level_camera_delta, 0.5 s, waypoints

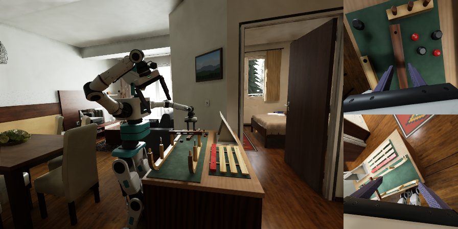R -69 58 834, 33 91 25, -74 42 -53, 128. L 194 445 1690, 0 100 -1, 93 0 -36, 51. Base. Camera 504, -1 14 99, 100 5 0

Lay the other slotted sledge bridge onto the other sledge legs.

R500500500 L501530501500500501500 B500500500
